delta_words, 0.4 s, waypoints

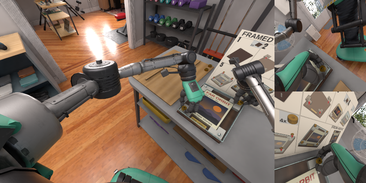R 474 453 314, 0 100 0, 100 0 -6, 21, tips 15 29 124, 24 65 126, 6 65 126, -10 42 56, -22 42 51. L 206 453 291, 0 100 0, -36 0 93, 21, tips 16 -29 124, 25 -66 126, 6 -64 125, -10 -43 56, -22 -41 51. Base. Head 19 42. Camera 1296, -3 75 66, 100 4 0

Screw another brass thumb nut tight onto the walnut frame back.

R near 2 ccw 45 open 8t500497500i500504500m500504500r500499506l501497505 L left 3 near 2 ccw 45 open 7t500504500i499497500m500496500r500504508l501502507 B500500500 E500499
